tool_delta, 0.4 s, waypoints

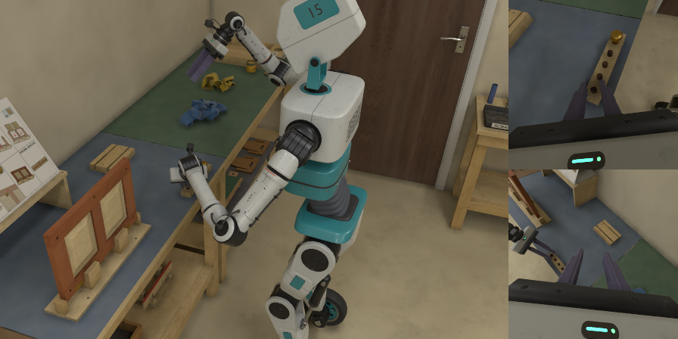R -218 813 1834, -62 74 -25, -38 -1 92, 44. L -226 1150 1592, -13 76 64, 98 0 19, 28. Base. Camera 1194, 1 56 83, 100 -2 0

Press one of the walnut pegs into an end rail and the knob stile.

R500500500 L500500500500500500472 B500500500
